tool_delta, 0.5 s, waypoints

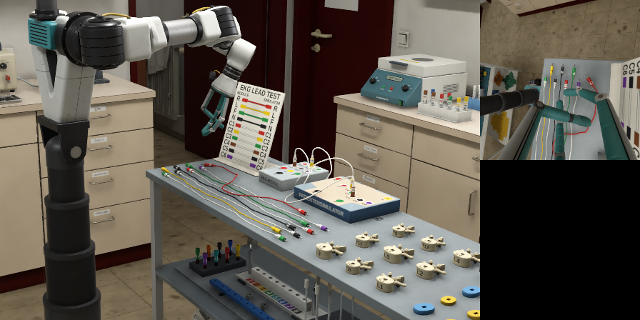R -115 617 2420, -44 90 -4, 88 44 15, 43, tips 0 53 154, 14 7 200, -13 7 199. Base. Camera 763, 0 28 96, 100 -2 0

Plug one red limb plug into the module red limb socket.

R504547514514533559499t500500500i500500500m500500500 B500500500
